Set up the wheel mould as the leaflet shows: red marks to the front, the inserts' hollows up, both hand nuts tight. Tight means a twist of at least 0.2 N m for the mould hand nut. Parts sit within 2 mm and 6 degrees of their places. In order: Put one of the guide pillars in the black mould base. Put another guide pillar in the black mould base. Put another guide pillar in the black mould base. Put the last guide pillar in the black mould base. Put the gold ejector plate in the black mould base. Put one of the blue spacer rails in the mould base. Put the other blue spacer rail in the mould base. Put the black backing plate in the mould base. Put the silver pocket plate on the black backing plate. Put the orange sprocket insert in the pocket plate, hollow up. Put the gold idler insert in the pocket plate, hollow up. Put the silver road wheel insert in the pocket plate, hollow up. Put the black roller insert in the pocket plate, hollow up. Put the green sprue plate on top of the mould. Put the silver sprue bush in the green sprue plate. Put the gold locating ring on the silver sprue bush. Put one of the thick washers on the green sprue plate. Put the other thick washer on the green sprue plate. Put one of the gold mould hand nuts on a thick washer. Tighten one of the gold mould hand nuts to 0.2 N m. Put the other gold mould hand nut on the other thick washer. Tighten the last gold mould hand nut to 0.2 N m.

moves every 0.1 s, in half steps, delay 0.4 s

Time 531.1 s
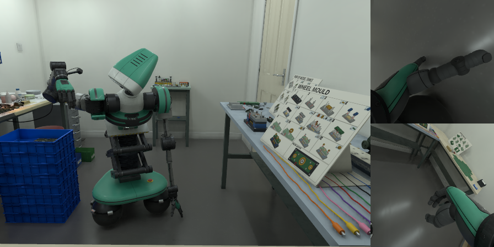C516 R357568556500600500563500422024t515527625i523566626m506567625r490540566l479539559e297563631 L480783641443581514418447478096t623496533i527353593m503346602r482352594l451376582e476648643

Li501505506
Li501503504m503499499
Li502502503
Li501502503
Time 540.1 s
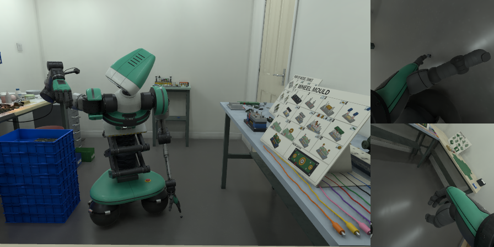C516 R350568556501600500563499422024t515527625i523566626m506567625r490540566l479539559e291564631 L474772641443581514418447478096t623494534i534354593m505352607r483355597l451376582e465648672

hold
hold
hold
hold
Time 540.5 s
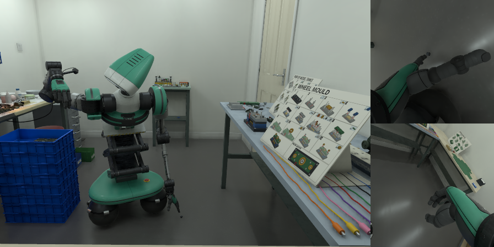C516 R351568556500600500563500422024t515527625i523566626m506567625r490540566l479539559e290564631 L473772641443581514419446478096t623494534i534354593m505352607r483355597l451376582e465648672

hold
L501500502500502500500
L504500502500506500500e512500500
L506502506500510500500e519498500
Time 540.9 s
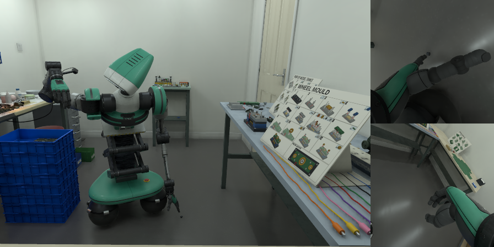C516 R350568556500600500563500422024t515527625i523566626m506567625r490540566l479539559e290564632 L473772641443581514419446478096t623494534i534354593m505352607r483355597l451376582e464648672

L508502509503514501500e519498500
L509502511503518501500
L512502511503522501500
L514504515503526501500
L512504516503528501500
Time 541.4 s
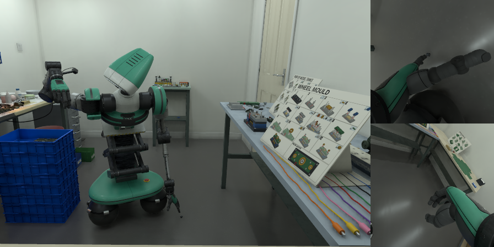C516 R350568556500600500563500422024t515527625i523566626m506567625r490540566l479539559e290564632 L474772643444581519417446483096t623495534i534354593m505352607r483355597l451376582e467647672

L514504517503530501500
L516504518503532501500
L516506518503534501500
L515506519503534501500
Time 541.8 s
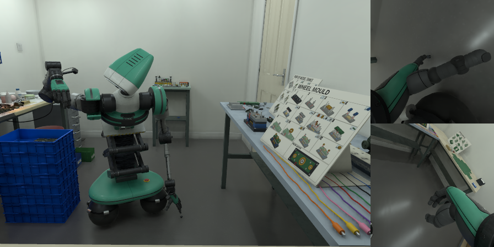C516 R350568556500600500563500422024t515527625i523566626m506567625r490540566l479539559e290564631 L476773646448580531416446498096t623495534i534354593m505352607r483355597l451376582e470647672

L515504519504532500500
L515504519504532500500
L514504517503532498500
L511504517502530499500
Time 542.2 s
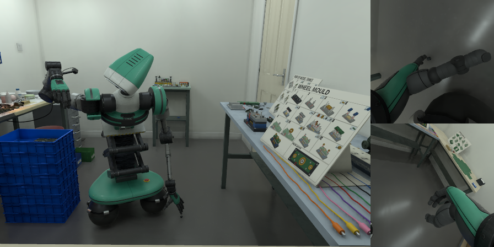C516 R350568556500600500563500422024t515527625i523566626m506567625r490540566l479539559e290564631 L480774651457579544418445518096t623495534i534354593m505352607r483355597l451376582e472647672

L511504517502526499500
L511504517503522501500
L509504511502520499500
L508502509502516499500
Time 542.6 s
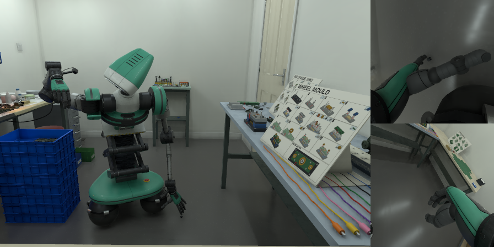C516 R350568556500600500563500422024t515527625i523566626m506567625r490540566l479539559e290564631 L483775655470578555424445535096t623495534i534354593m505352607r483355597l451376582e473647672

L504500507502512499500
L503500505500508500500
hold
hold
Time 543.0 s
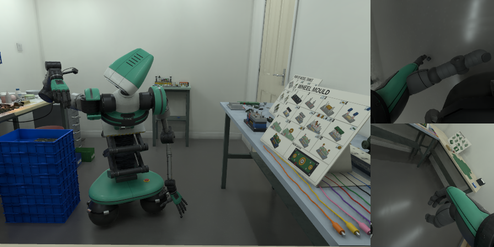C516 R350568556500600500563500422024t515527625i523566626m506567625r490540566l479539559e290564631 L485776658479577560430445545096t623495533i534354593m505352607r483355597l451376582e474647672

hold
L500500500
hold
hold
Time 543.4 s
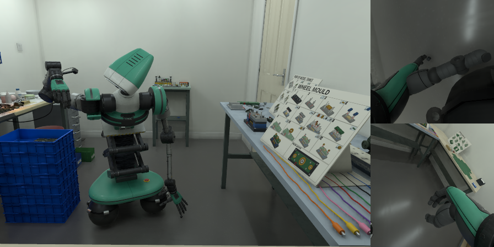C516 R350568556500600500563500422024t515527625i523566626m506567625r490540566l479539559e290564631 L486776659481577561431445548096t623495533i534354593m505352607r483355597l451376582e474647673

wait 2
Le510498494
L502500499e520498490
Le522496490
Le521498492
hold
L497502499
L495504496
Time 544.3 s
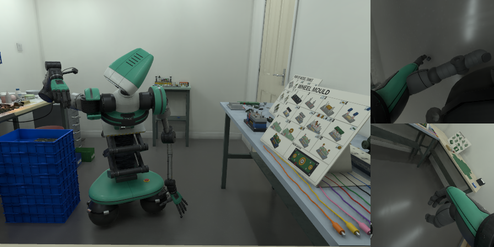C516 R350568556500600500563500422024t515527625i523566626m506567625r490540566l479539559e290564632 L486777659481577561431445548096t623495533i534354593m505352607r483355597l451376582e477646671

L495506496
L497506499
L497508499
L500508500
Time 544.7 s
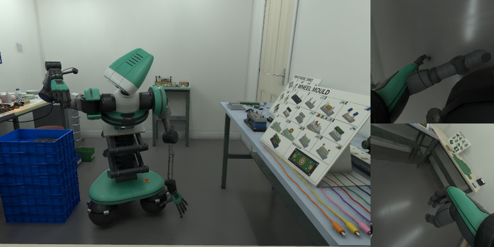C516 R350568556500600500563500422024t515527625i523566626m506567625r490540566l479539559e290563632 L485777659480577561432445548096t623495533i534354593m505352607r483355597l451376582e478646670

L500510500
L500510500
L499510498
L502510499
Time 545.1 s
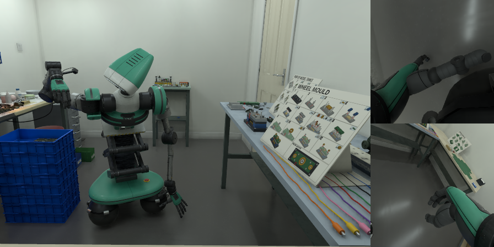C516 R350568556500600500563500422024t515527625i523566626m506567625r490540566l479539559e290563632 L484779659480577561432445548096t623495533i534354593m505352607r483355597l451376582e476647667

L500508500
L500506500
L498504501
hold
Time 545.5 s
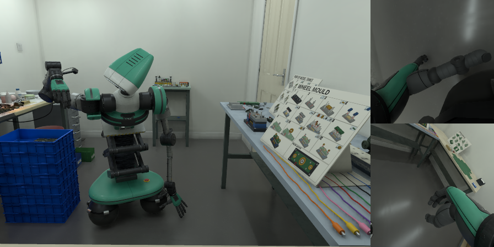C516 R350568556500600500563500422024t515527625i523566626m506567625r490540566l479539559e290563632 L485781658480577561432445548096t623495533i534354593m505352607r483355597l451376582e474648661

hold
hold
hold
hold
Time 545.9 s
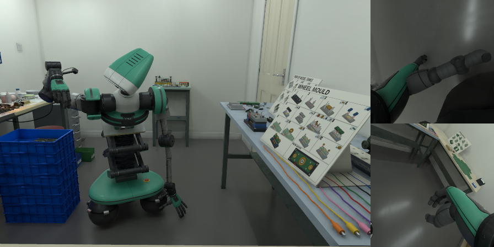C516 R350568556500600500563500422024t515527625i523566626m506567625r490540566l479539559e290563632 L485782659480577561432445548096t623495533i534354593m505352607r483355597l451376582e472649658

hold
L500500500
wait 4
L498502501
hold
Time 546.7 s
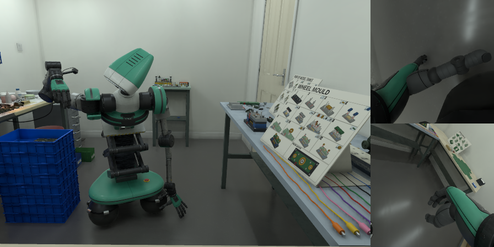C516 R350568556500600500563500422024t515527625i523566626m506567625r490540566l479539559e290563632 L485782659481577561432445548096t623495533i534354593m505352607r483355597l451376582e472649657

hold
L501500502
hold
hold
Li492502504
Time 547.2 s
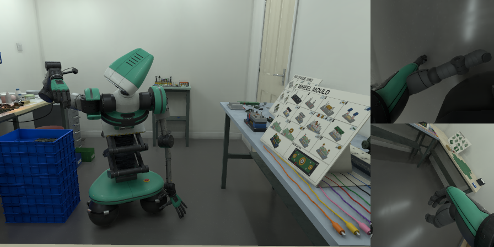C516 R350568556500600500563500422024t515527625i523566626m506567625r490540566l479539559e290563632 L484783659480577561432445548096t623495533i534354593m505352607r483355597l451376582e472649656

hold
Li494502503
Li496501500
Li496498497
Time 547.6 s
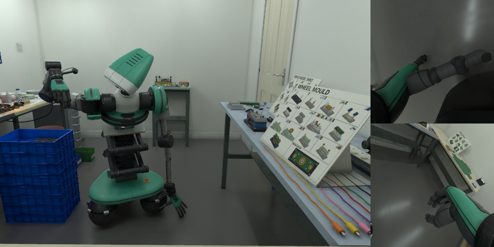C516 R350568556500600500563500422024t515527625i523566626m506567625r490540566l479539559e290563632 L484783659481577561432445548096t623495533i533354594m505352607r483355597l451376582e471649655

Li495499498m503499499
Li495501501m504499499
Li495504505m505498499
Li496506507m506498498
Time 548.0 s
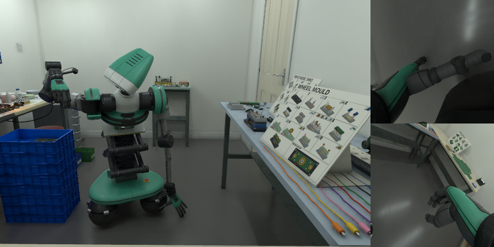C516 R350568556500600500563500422024t515527625i523566626m506567625r490540566l479539559e290563632 L484783659481577561432445548096t623495533i527355595m503352607r483355597l451376582e471649655

Li497506508m507498498
Li498507508m508498496
Lm509497496
Li497501500m509498496
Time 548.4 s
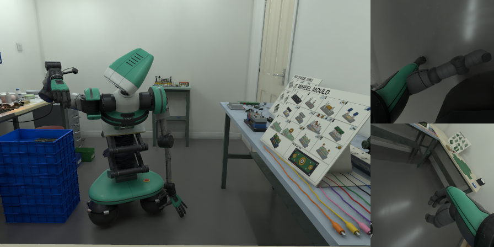C516 R350568556500600500563500422024t515527625i523566626m506567625r490540566l479539559e290563632 L484783659481577561432445548096t623495533i526356596m503352608r483355597l451376582e471649655

L498500501502500499500i496496494m506501500
Li501495494m496502502
Li502497496m493502503
Li502498499m493502503
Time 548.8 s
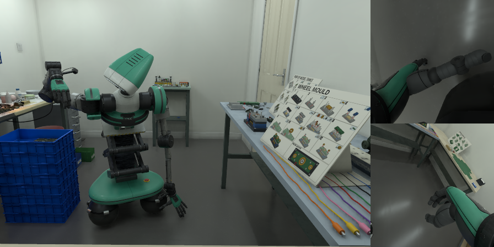C516 R350568556500600500563500422024t515527625i523566626m506567625r490540566l479539559e290564632 L484783659481577561431445548096t623495533i525362603m511349604r483355597l451376582e471649656

hold
Li501500500
Lt500501500
hold
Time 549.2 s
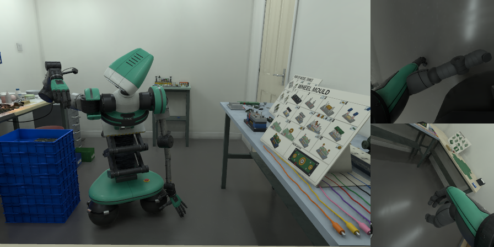C516 R350568556500600500563500422024t515527625i523566626m506567625r490540566l479539559e290563632 L484783659481577562431445547096t623495533i526357597m506351606r483355597l451376582e471649655

hold
hold
hold
L502500499
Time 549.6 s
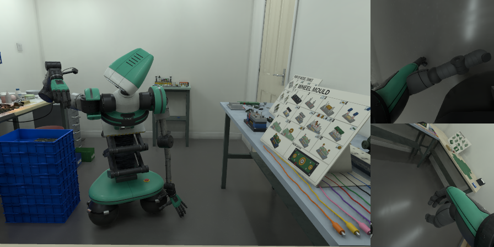C516 R350568556500600500563500422024t515527625i523566626m506567625r490540566l479539559e290563632 L484783659481577562431445547096t623493535i527357597m504352607r483355597l451376582e471649655

hold
L500496500e520498520
L501490502
L499482506
L502474499
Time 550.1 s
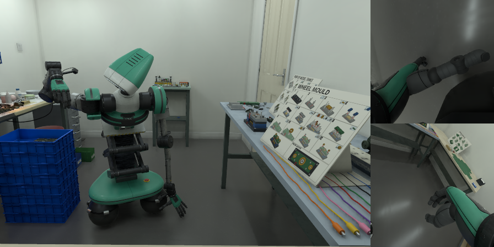C516 R350568556500600500563500422024t515527625i523566626m506567625r490540566l479539559e290563632 L484783659481577561431445547096t623493535i527357597m504352607r483355597l451376582e471649653

L502468499
L500466500
L500470500
L500478500
